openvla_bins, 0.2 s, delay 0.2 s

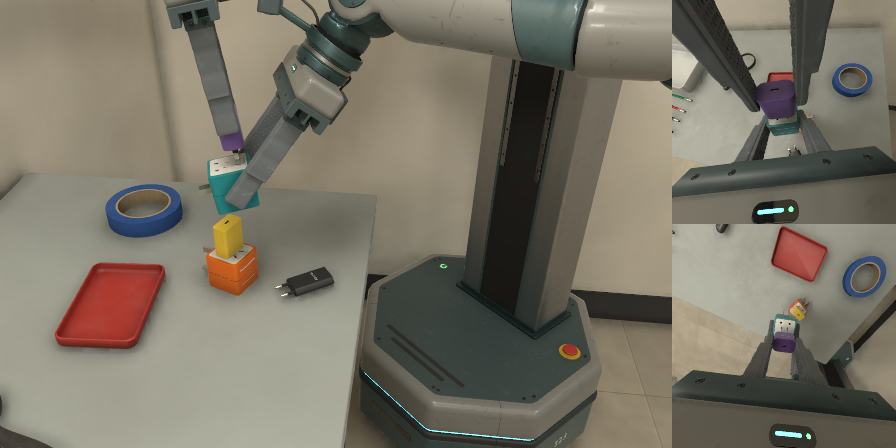R -123 -122 764, 16 83 53, -17 -50 85, 39. L -116 -47 810, -59 75 31, -18 -50 85, 50. Camera 588, 0 -83 -56

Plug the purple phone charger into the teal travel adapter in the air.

128 131 129 128 128 128 58 128 128 128 128 128 128 78
